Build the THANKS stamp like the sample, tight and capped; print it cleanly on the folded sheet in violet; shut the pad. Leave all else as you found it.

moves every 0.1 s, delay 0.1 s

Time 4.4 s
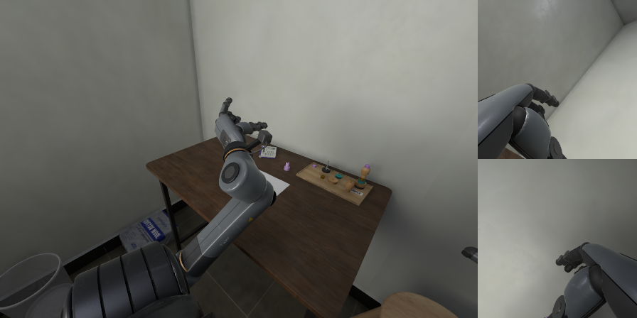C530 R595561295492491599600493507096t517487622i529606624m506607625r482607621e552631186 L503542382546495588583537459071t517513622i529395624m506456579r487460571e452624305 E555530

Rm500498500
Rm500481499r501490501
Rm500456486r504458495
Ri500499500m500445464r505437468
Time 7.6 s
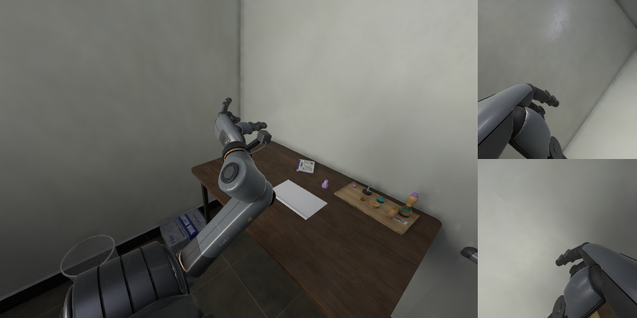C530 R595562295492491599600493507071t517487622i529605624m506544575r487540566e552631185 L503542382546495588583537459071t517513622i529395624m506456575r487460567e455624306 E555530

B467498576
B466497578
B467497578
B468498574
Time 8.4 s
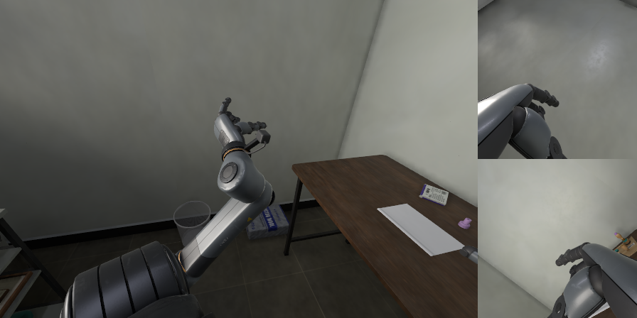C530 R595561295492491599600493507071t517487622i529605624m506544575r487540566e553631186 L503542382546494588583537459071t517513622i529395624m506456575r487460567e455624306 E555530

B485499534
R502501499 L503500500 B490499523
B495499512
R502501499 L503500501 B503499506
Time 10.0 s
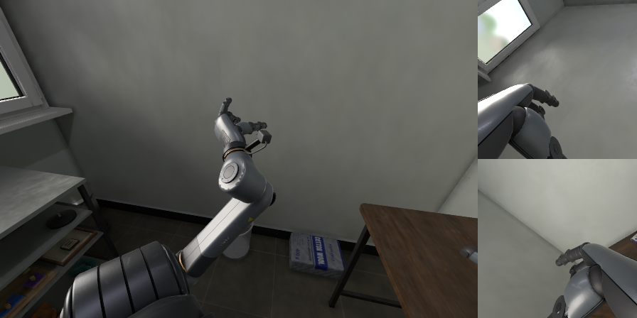C530 R595562295492491599600493507071t517487622i529605624m506544575r487540566e549631183 L503542382546495588583537459071t517513622i529395624m506456575r487460567e451624303 E555530

B524501517
R498498497 L499499498 B511501507
R498498497 B503501496
L498498497 B501501488
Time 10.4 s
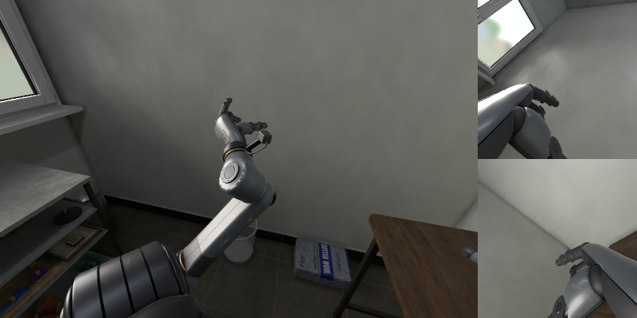C530 R595562295492491599600493507071t517487622i529605624m506544575r487540566e552631185 L503542382546495588583537459071t517513622i529395624m506456575r487460567e452624304 E555530

B503501479
R502501500 L502501501 B505501470
B506501461
B508501453
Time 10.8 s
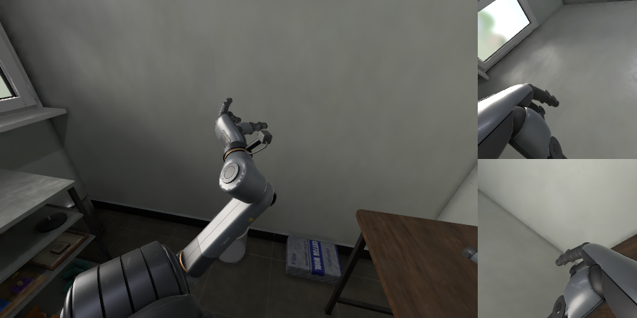C530 R595562294492491599600493507071t517487622i529605624m506544575r487540566e552631186 L503542382546495588583537458071t517513622i529395624m506456575r487460567e451624304 E555530

B509500446
R501500499 L501499499 B510500440
L502500500 B511500433
B512500428
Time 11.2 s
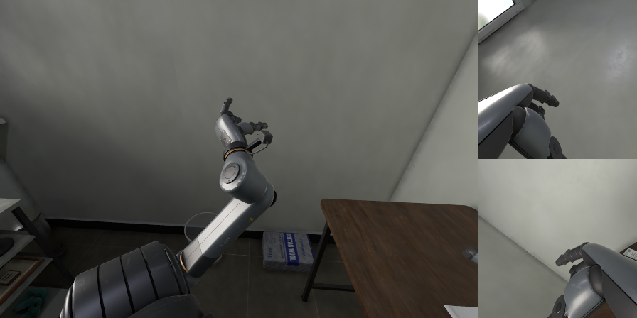C530 R595561294492491599600493507071t517487622i529605624m506544575r487540566e552631186 L503542382546495588583537459071t517513622i529395624m506456575r487460567e450624303 E555530

B513500422
B514500417
B515500414
R501500499 L501499500 B515499413
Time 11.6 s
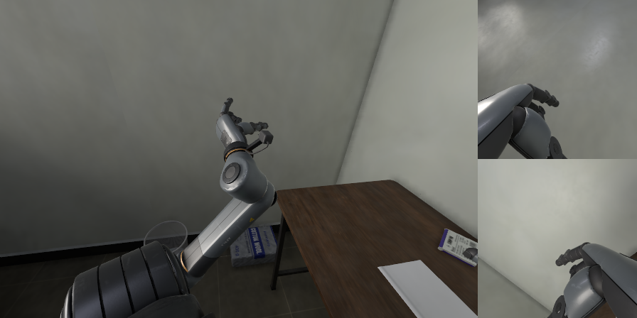C530 R595561294492491599600493507071t517487622i529605624m506544575r487540566e553631187 L504542382546495588583537459071t517513622i529395624m506456575r487460567e449624303 E555530

B515499412
B514499412
L500500499 B514499414
B514499416
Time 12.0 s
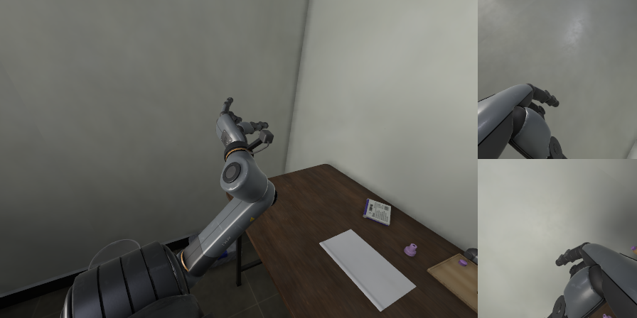C530 R595561294492491599600493507071t517487622i529605624m506544575r487540566e553631187 L504542382546495588583537459071t517513622i529395624m506456575r487460567e449624303 E555530

B514499421
B513499425
R499500500 B512500430
B511500436
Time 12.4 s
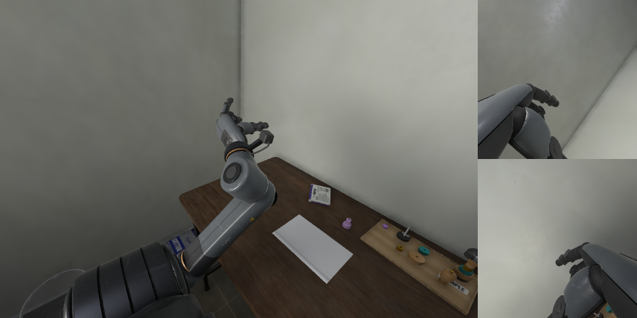C530 R595562294492491599600493507071t517487622i529605624m506544575r487540566e552631186 L504542382546495588583537459071t517513622i529395624m506456575r487460567e450624304 E555530

B510500443
L499500500 B508500451
L498500500 B507500459
R499499500 B506500468
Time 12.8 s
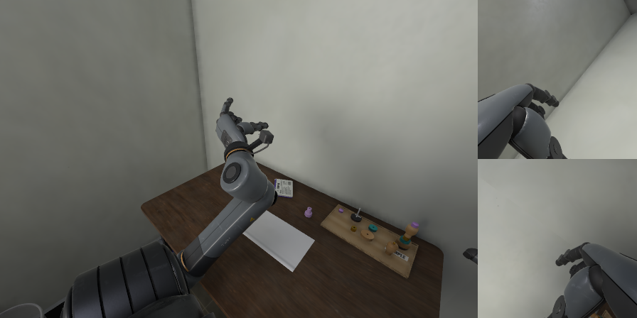C530 R595562294492491599600493507071t517487622i529605624m506544575r487540566e552631186 L504542383546495588583537459071t517513622i529395624m506456575r487460567e451624304 E555530

R499499501 B505500477
L499500500 B503500486
R499500501 L498500500
hold
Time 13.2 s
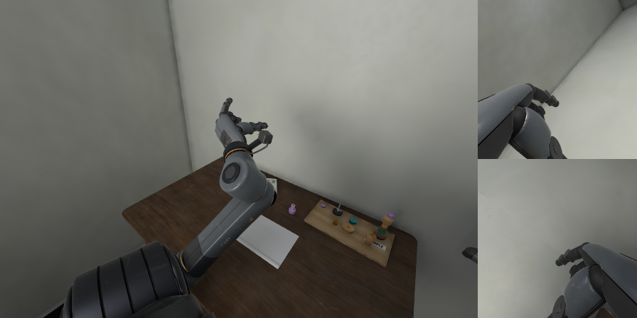C530 R595562295492491599600493507071t517487622i529605624m506544575r487540566e552631186 L503542382546495589583537459071t517513622i529395624m506456575r487460567e452624305 E555530

hold
hold
hold
hold
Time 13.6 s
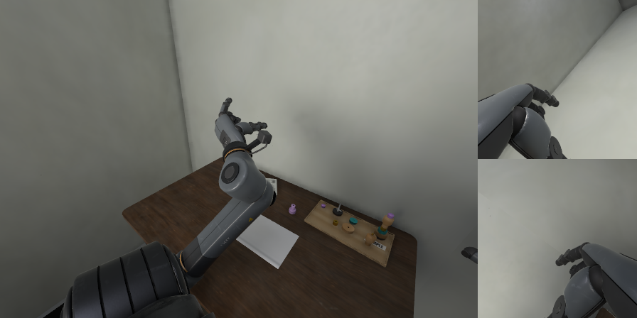C530 R595561295492491599600493507071t517487622i529605624m506544575r487540566e552631186 L503542382546495588583537459071t517513622i529395624m506456575r487460567e452624305 E555530

hold
E497501
E479507
E448517
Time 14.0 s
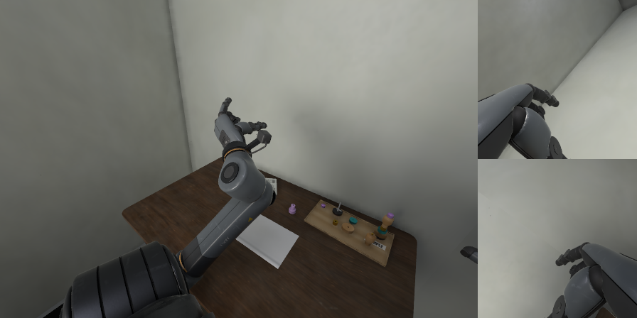C530 R595561295492491599599493508071t517487622i529605624m506544575r487540566e552631186 L502542383546495589584537459071t517513622i529395624m506456575r487460567e452624304 E555530

E416527
E395534
E393534
E412528
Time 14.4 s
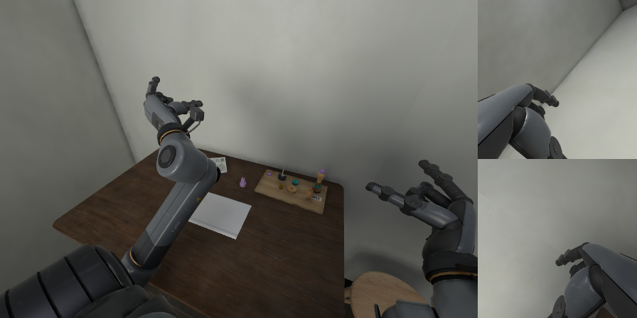C537 R567559324459491591591493541071t517487622i529605624m506544575r487540566e564628207 L450540375513495599592537490071t517513622i529395624m506456575r487460567e429622284 E535537

E445518
hold
hold
hold
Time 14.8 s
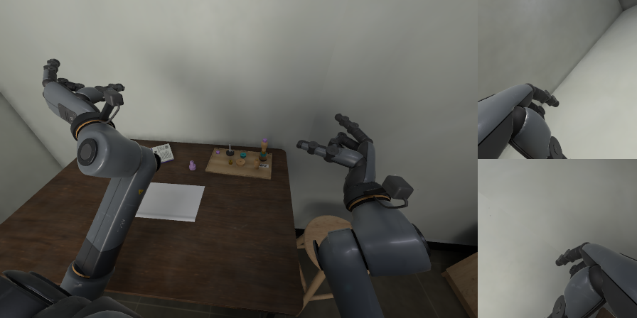C541 R542558338438491578578493562071t517487622i529605624m506544575r487540566e567627223 L416538359489495599592537513071t517513622i529395624m506456575r487460567e418620266 E521541

hold
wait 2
R500502503499499499500t500503501i499492501 L509501505496502501500t500497501i499508501
R501505506498498497500t500508502i499486502 L520503510491504502500t500492502i499514502
R502507509496497496500t500512502i499485501 L532504517487505503500t500488501i499516497
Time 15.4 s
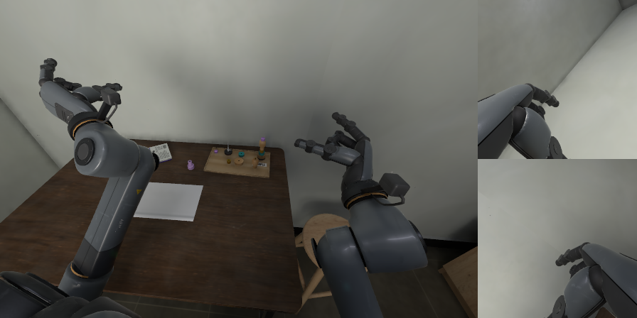C541 R541558339437492577578493563069t517488622i529603624m506544575r487540566e568627224 L417538359489497599592538511070t517512622i529397624m506456575r487460567e418620267 E521541

R502509511495497496500t500510501i499487500 L540504521485506504500t500490501i499513493e505491538
R501511513495496495500t500511500i499489500 L545503524484507505500t500490497i499511486e508487544
R501513515494495494500t500509500i500495500 L544502524483507505500t500489491i500505492e515486546
R501514517493495492500t500510500i500495500 L539500522480509505500t500488486i500503493e518483547
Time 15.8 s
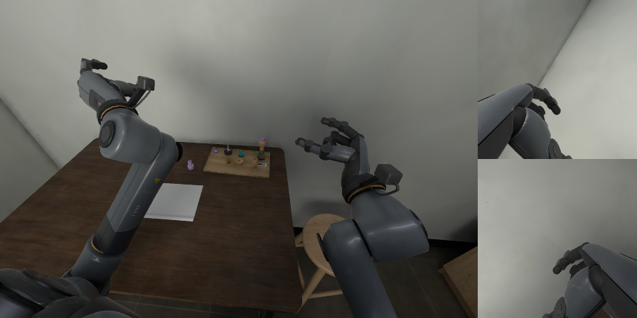C541 R541562343433501574574492567047t517501624i527584625m506544575r487540566e575624228 L433540368497517599590543495046t517499623i527418617m506456575r487460567e420616281 E521541

R502515518493495492500t500499500i500499500 L532498518477510506500t500490493i500503500m500500499r500500499e518479545
R501515518493494492500t500507500i499489499m500500498r500500499 L529497517476511506500t500489501i499512495m500500497r500500498e520475544
R501516519492494492500t500499500i500498500m500500499r500500501 L530497517475511506500t500500498i500501498m500501500r500499500e523471543
R502516520492494492500t500501499m500499500r500500501 L534498519475511506500t500497498i500502500m500501500r500499500e526468541
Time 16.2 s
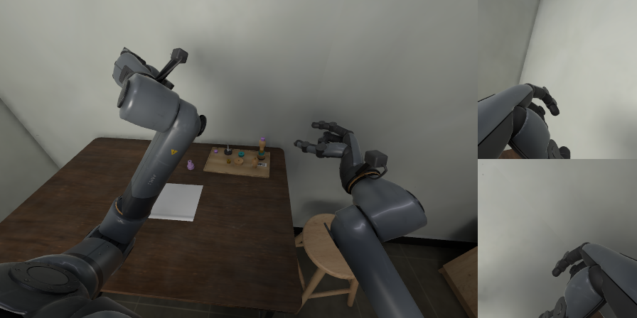C541 R542569350428516568567491573038t517507624i526579625m506544575r487540566e587619234 L449541376507548588584544469028t517485614i527424611m506456574r487460566e428608301 E521541

R502516520492494491500t500501499m500500501 L537500522475511507500t500503495i501494500m500500501r500500501
R501516519492494491500t500503500 L538506523476511507500t500502496i500497499
R501516519492494492500t500503500i500498500 L537513523476510506500e536479521
R501516520492494492500t501516499i499485498m500500498r500500498 L535522522477509505500t500501498e553490511
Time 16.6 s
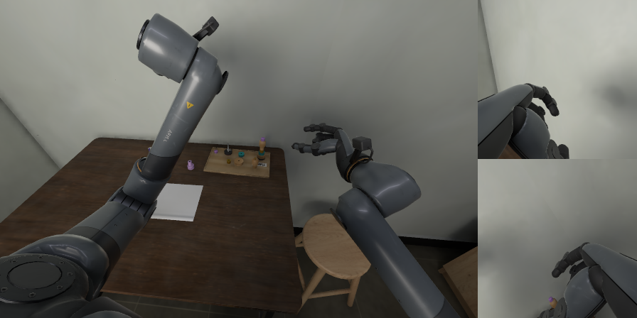C541 R542577359426533558559492580035t517510623i526579625m506544575r487540567e596611241 L464543384513577562573535441029t517485610i527423609m506456574r487460567e439594317 E521541

R502516520492494491500t500502500i500501500m500499500r500500499 L534530521478509505500e558498501
R502517520492494491500m500500501 L532539518484507505500e538506494
R501516519492494492500m500500501r500500501 L527545515490505503500
R500516519492494492500 L520550512493503502500
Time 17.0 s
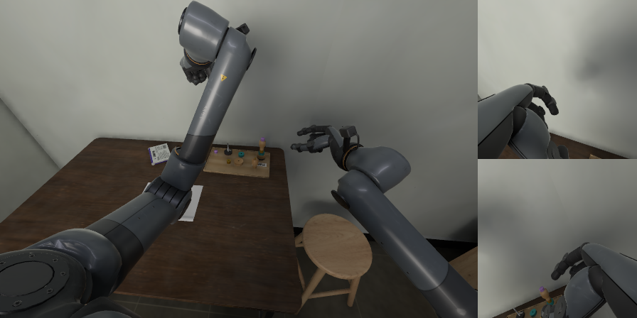C541 R543584367426548547551495586027t517516624i526576625m506543575r487540566e602602249 L479556392513593534562519424030t517486608i527422609m506456575r487460567e459592319 E521541

R500515520493494491500 L517551510494503501500
R501516520492494491500 L515553508494503501500
R502517520492494492500 L513554508494502501500
R501516520493495492500 L511555507495502502500
